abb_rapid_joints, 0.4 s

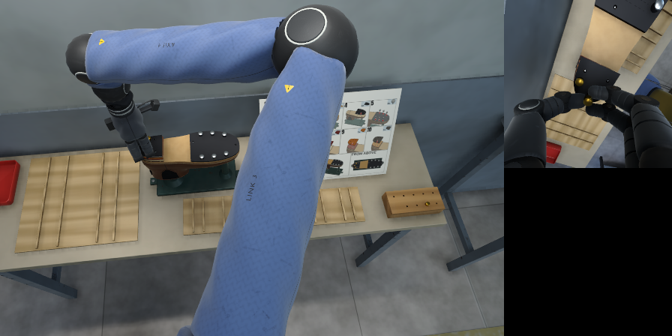R joints 109 27 -117 105 -69 11 -33, 748 -95 1009, 0 0 -100, -94 -34 0, 0, tips 0 -13 158, 15 9 159, -15 7 159. Torso joints 755. Base. Camera 197 -319 1898, 45 -7 -89, -12 -99 2
MoveAbsJ [109.0,26.7,-116.6,105.1,-68.5,11.4,-33.2], vmax, fine, tool0;
g_MoveTo 0.0;
Set_thumb [0.0,-13.0,158.1];
Set_index [15.2,9.3,159.4];
Set_middle [-15.2,7.1,158.8];
Set_torso [755.3];
Set_base [0.0,0.0,0.0];

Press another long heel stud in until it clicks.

g_MoveTo 14.6;
Set_thumb [0.0,-20.0,158.1];
Set_index [15.2,17.3,159.4];
Set_middle [-15.2,17.4,159.8];
Set_base [0.0,-0.1,0.0];
